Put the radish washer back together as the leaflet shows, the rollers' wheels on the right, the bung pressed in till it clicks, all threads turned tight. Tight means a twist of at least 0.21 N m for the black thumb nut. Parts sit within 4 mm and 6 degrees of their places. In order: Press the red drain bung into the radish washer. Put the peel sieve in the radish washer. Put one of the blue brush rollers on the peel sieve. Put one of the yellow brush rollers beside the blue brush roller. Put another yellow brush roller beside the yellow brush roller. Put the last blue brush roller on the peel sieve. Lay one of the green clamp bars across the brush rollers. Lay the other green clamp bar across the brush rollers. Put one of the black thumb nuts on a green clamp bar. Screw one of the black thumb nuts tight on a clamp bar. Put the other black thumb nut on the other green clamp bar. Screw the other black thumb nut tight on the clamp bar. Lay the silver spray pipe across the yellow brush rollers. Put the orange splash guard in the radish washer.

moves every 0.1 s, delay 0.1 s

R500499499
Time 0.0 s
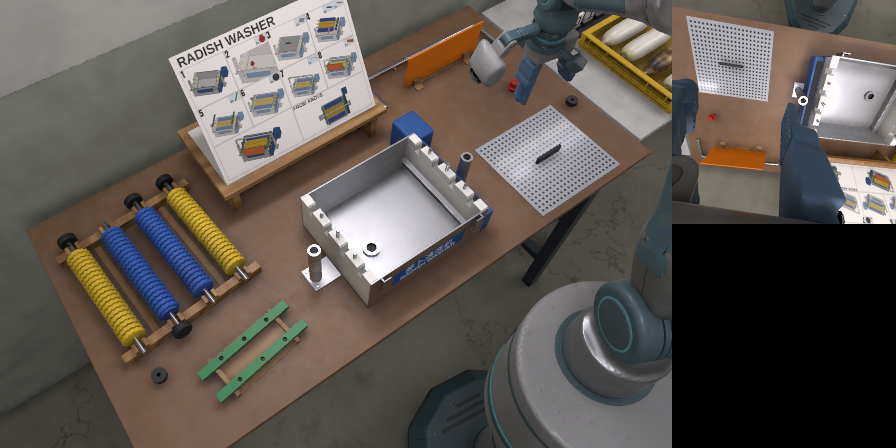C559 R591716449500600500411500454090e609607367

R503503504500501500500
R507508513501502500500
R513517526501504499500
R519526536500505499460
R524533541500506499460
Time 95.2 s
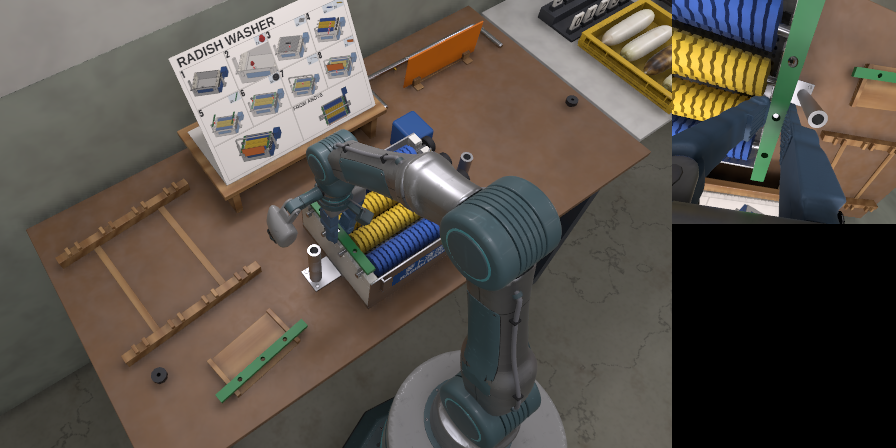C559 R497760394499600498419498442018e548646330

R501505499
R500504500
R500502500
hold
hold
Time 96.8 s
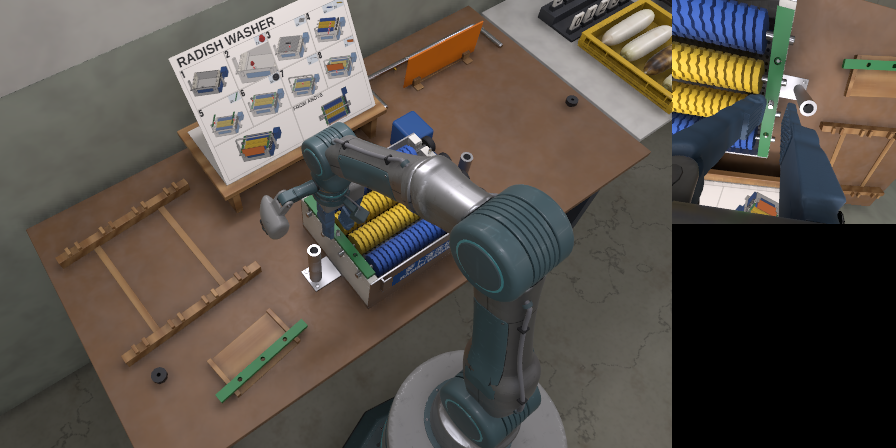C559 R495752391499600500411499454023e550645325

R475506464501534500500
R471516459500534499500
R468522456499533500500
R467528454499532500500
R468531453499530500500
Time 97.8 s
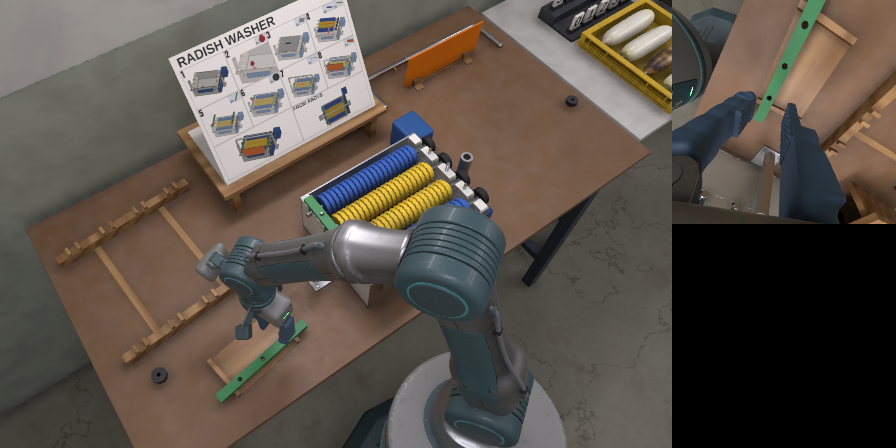C559 R465774348502600501420501560035e532649321

R490512486499509502500
R496505493
R499501497500501501500
hold
R501499500
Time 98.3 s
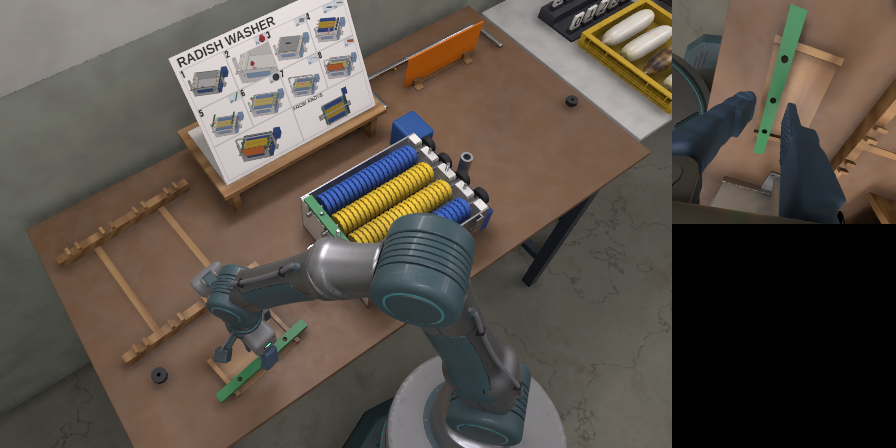C559 R459780340500600500429500571035e526651320

hold
hold
hold
hold
R502509499
R503519499500501500500
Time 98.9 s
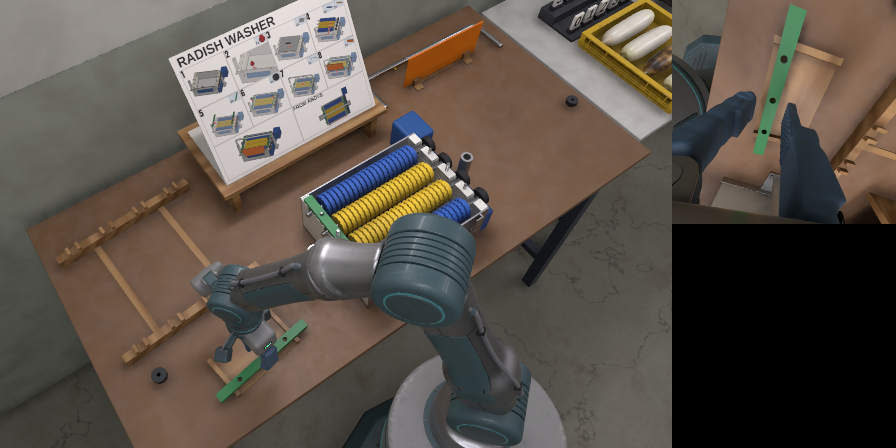C559 R459780340500600500429500571035e526651320

R502523499
R502521498
R503517497
R504512497
R503505498
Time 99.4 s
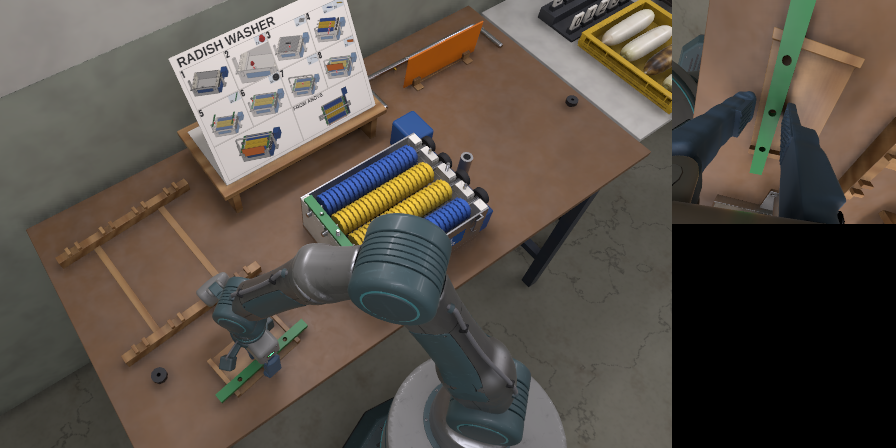C559 R460791340500600500430500572035e519654322

hold
hold
R501499500500500500464
hold
hold
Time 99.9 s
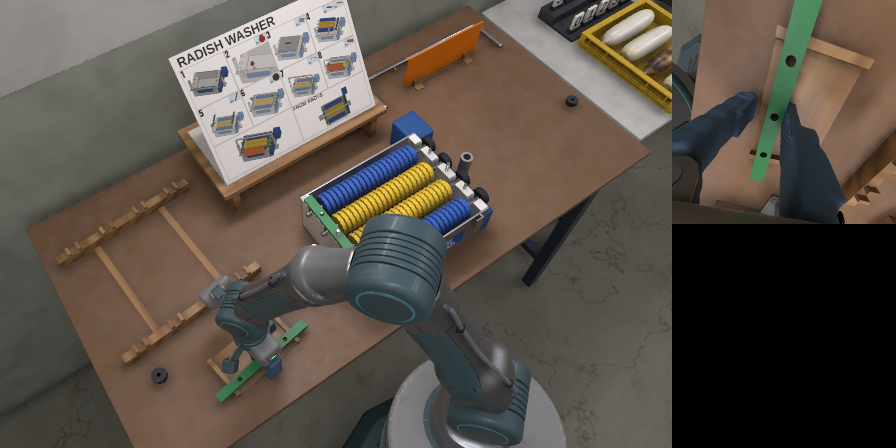C559 R460793339500600500430500572028e518655322

hold
hold
hold
R501497500
R501489500
R501480501
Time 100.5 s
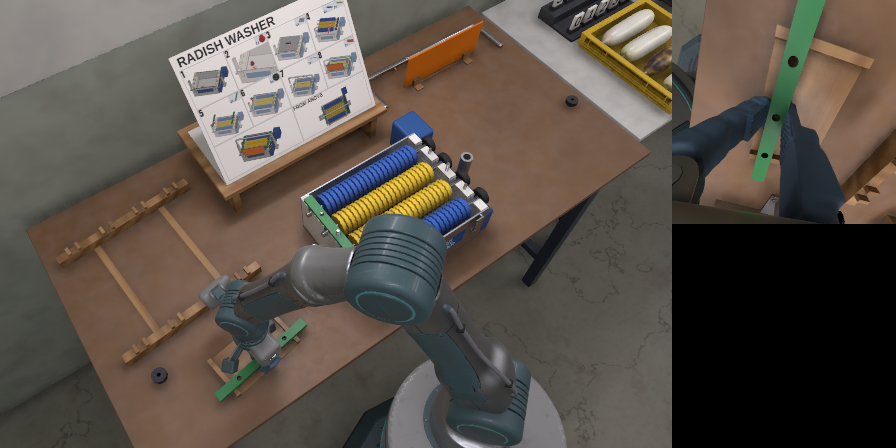C559 R460792340500600500430500572018e518655322

R503471508500502500500
R505465518501505500500
R510461530503508500500
R515459539504510500500
R521459543504512499500
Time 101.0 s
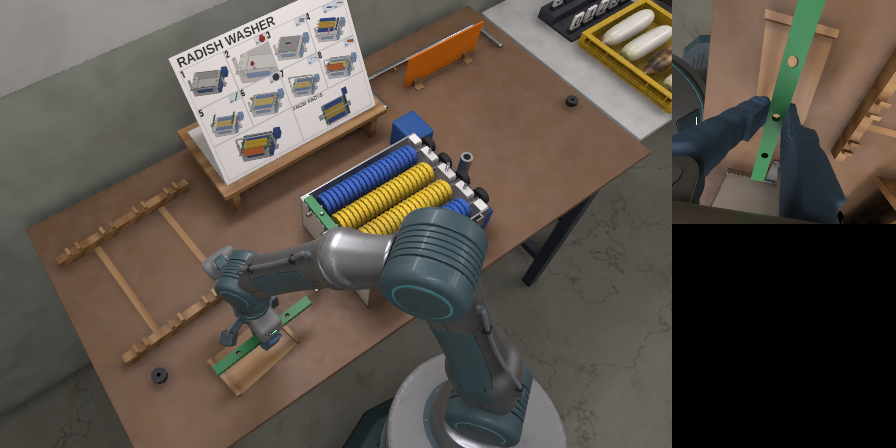C559 R463776349500600502436498577018e529650321

R525462543504513498500
R528464543504514497500
R532465542504515497500
R536467541504516497500
R539469539504517497500
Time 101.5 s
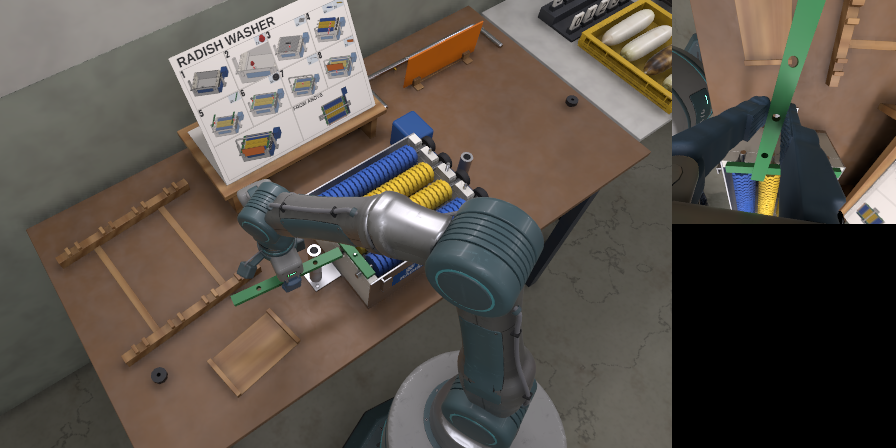C559 R476756372504600508458495591018e543646322

R542472538503519496500
R544475537502520496500
R546478537501521497500
R548482536500523497500
R549487536499524498500
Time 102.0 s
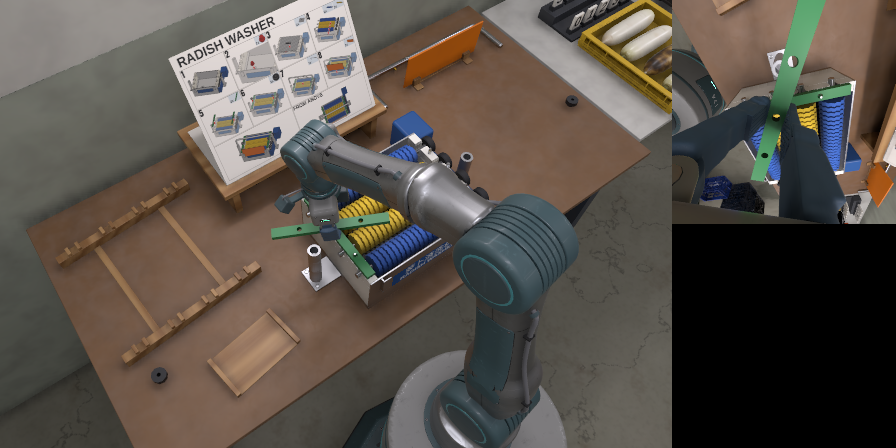C559 R498743393511599507493493600018e551644322

R548492537499525499500
R548498538499525500500
R548502538499524501500
R548505538499524503500
R547508538500523503500
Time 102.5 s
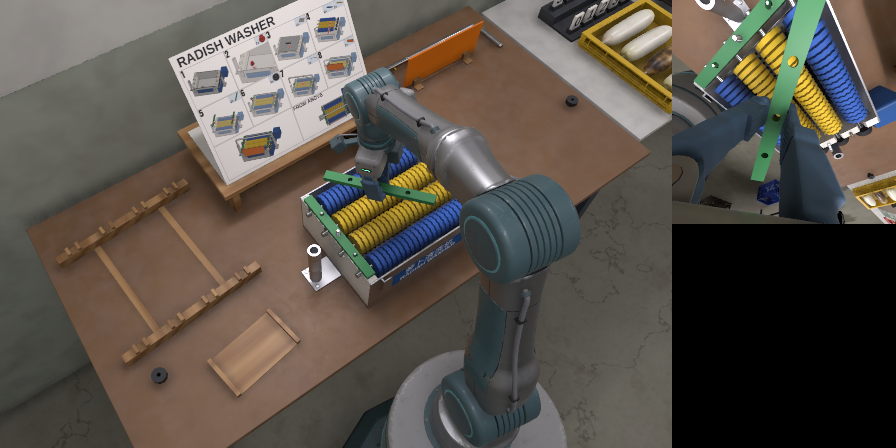C559 R523741414511599498537497593018e553646331

R548511536501522503500
R548512534502521503500
R549513532503520504500
R548514530503519503500
R543515525503516502500
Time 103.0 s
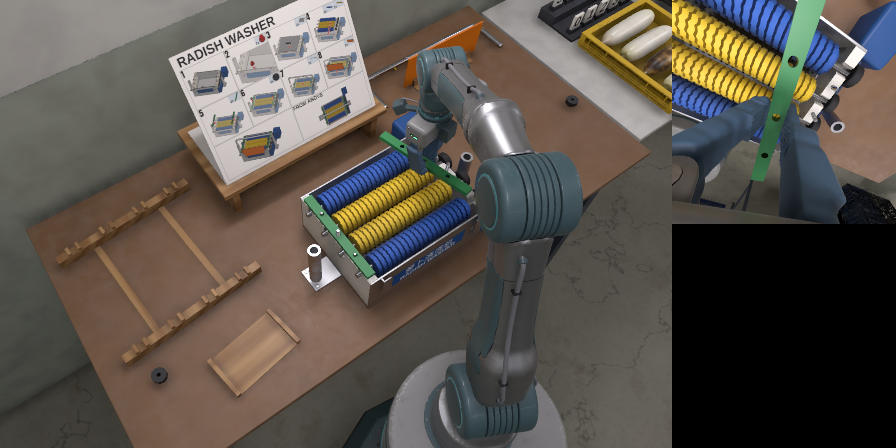C559 R549747433502600497570501571018e559649344

R535515519503512501500
R524514511502508501500
R513512505501505500500
R505506502
hold
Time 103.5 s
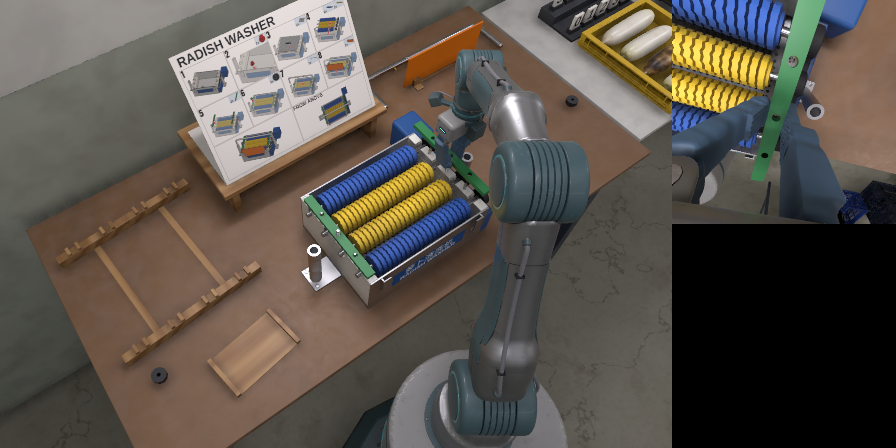C559 R563754441499600500581501558018e564653353

R500499499
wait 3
R499499498
R498499498
hold
R499498498
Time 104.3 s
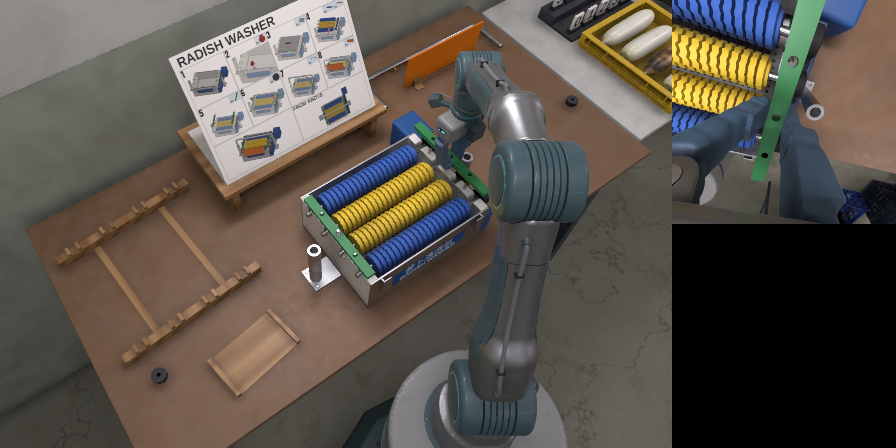C559 R562755441500600500581500558018e564653353

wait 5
R499500499
R499502499
R500504500
R500504500501500499500
R500504499
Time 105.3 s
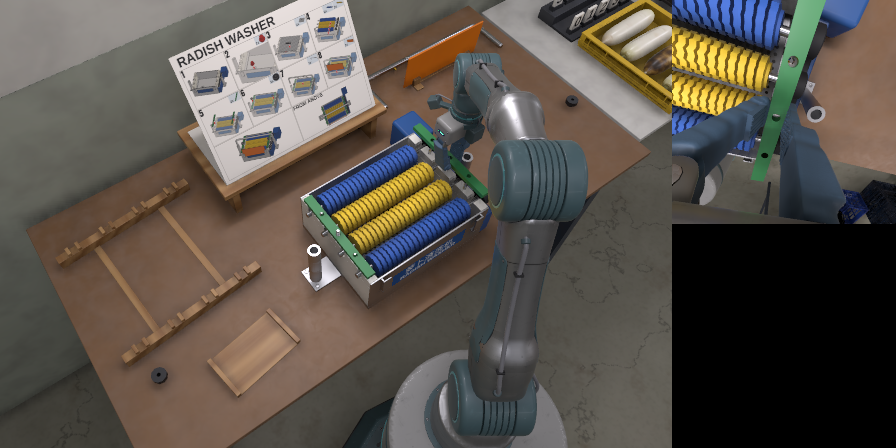C559 R562756441500600500581500558018e564653353

R499504499
R499504499
R499504499
R500504498
R500504498
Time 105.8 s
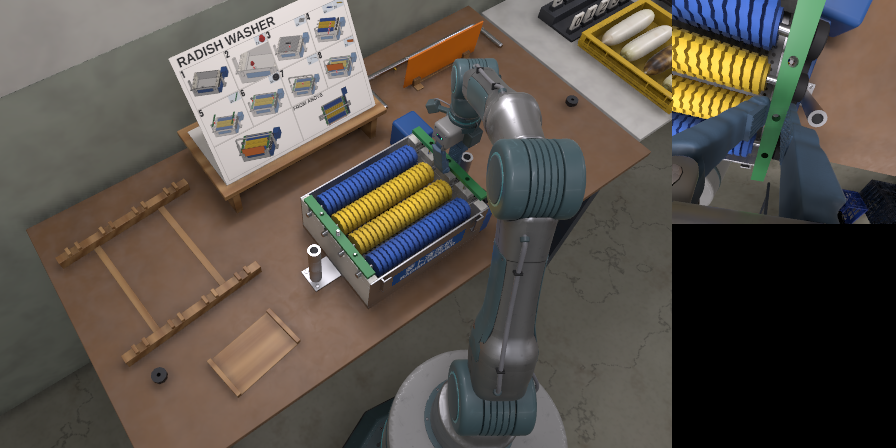C559 R562759441500600500581499558018e564654354

R500504499
R499504499
R499504499
R500502499
hold
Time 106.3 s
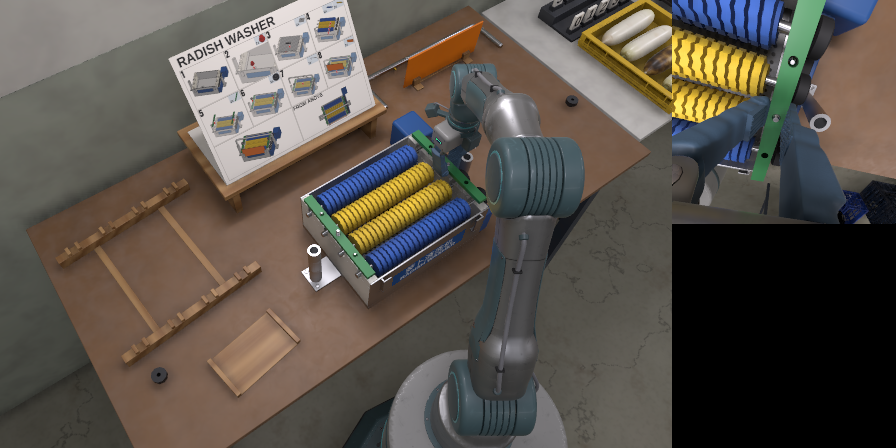C559 R562762441500600500581499558018e564654355

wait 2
R500498499500500500510
R500498499500500500505
hold
R500497499
R500489499
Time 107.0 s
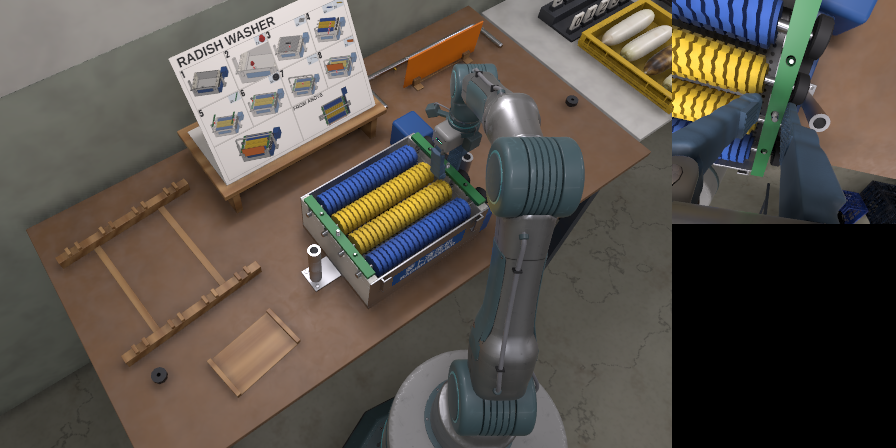C559 R562762441500600500581499558024e564654356

R499480499
R495475497500498500500
R488474494500496500500
R471476488500492500500
R455480481500488500524
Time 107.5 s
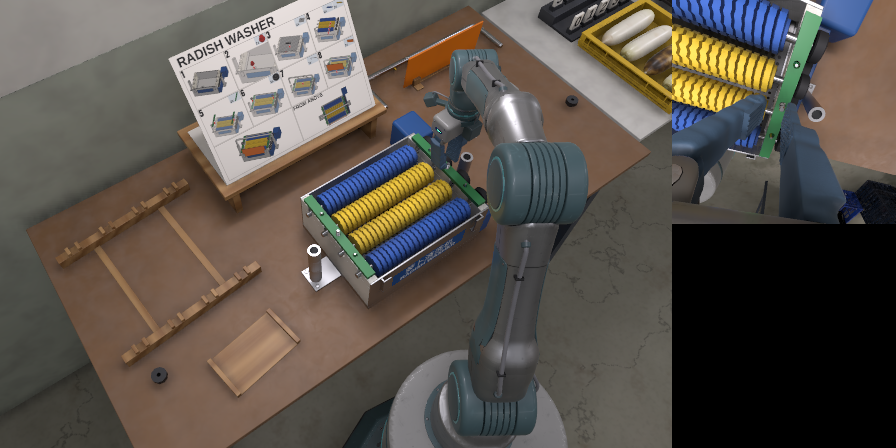C559 R559752440500600501579499562023e563652352

R445485474500484500500
R443488471500482500500
R443493468500482501500
R443496466499482501500
R444499465499481501500
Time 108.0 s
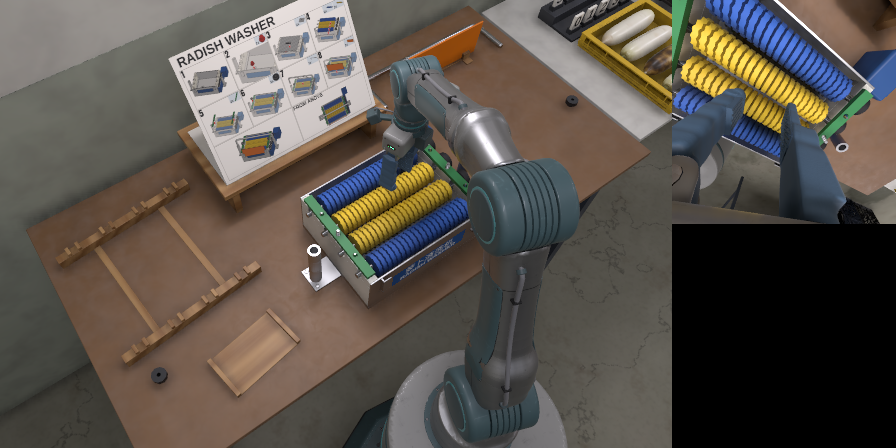C559 R530746425501600501557499582047e556648340

R445502463499480501500
R446505462499480501500
R446507461499479501500
R447510461499479501500
R447511462499479501500
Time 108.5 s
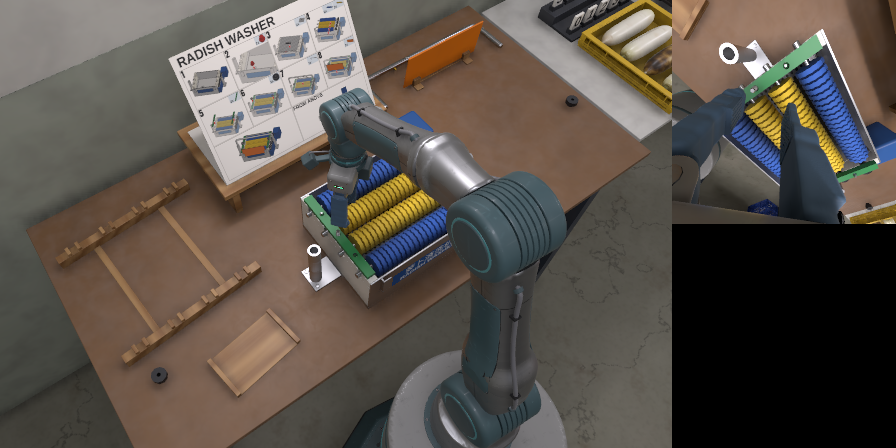C559 R501748405501600500523500597047e550647332

R447513463499479501500
R447515463499479501500
R447517464498480501500
R447518465498480501500
R447518466499480501500
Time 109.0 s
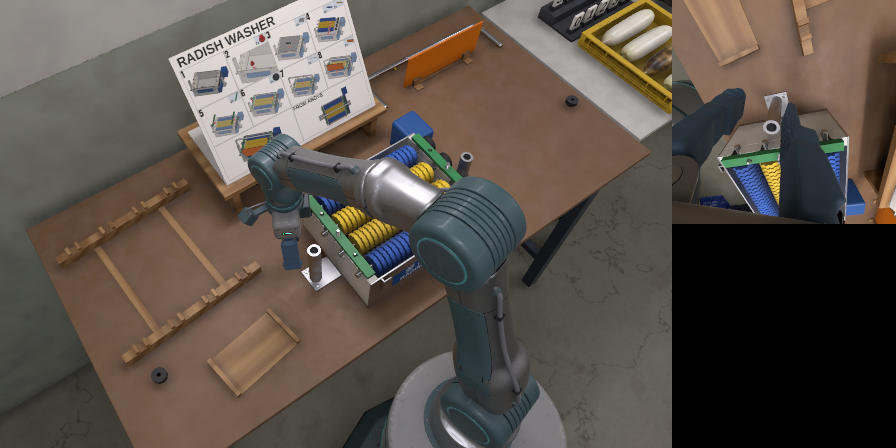C559 R473756385502600499485501599047e539648331

R446518467499481502500
R446519467499481502500
R447519467499482501500
R447518466500483501500
R448518465500483501500
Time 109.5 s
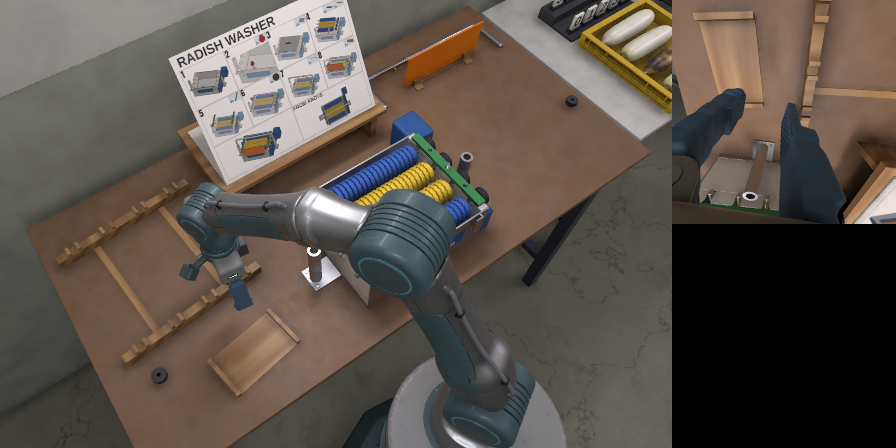C559 R445766367502600499452502588047e521655331

R449518463500483502500
R450518462500483502500
R452516460500484502500
R454515459500484502500
R460513461500486502500
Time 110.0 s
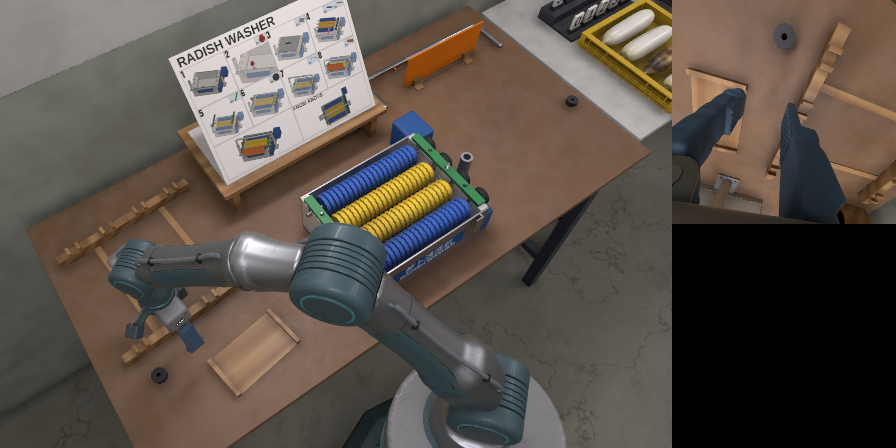C559 R418776346501600500427501569047e502666326

R468511466500488501500
R478508475500492501500
R487505483499495501500
R494502491499497502500
hold
